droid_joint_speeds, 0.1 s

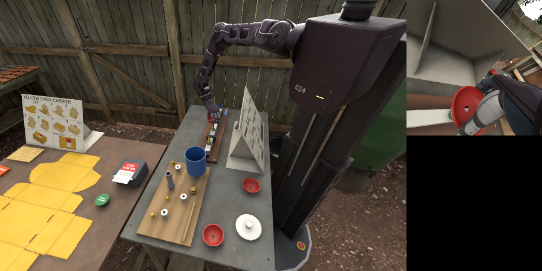R joints 23 88 -94 77 -28 51 21, 137 -465 145, 1 -5 -100, -17 98 -5, 72, tips 13 -7 104, 18 78 105, 3 78 105, -11 72 102, -23 74 91. Torso joints 851. Base. Camera 628 252 758, -38 -66 -65, -85 52 -3

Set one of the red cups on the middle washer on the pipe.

[0.00, -0.02, 0.00, -0.02, 0.01, 0.00, -0.01, 0.29, 0.000, 0.000, 0.000, 0.000, 0.000, 0.000, 0.000, 0.000, 0.000, 0.000, 0.000, 0.000, 0.000, 0.000, 0.000, 0.000, 0.000, 0.000, 0.00]
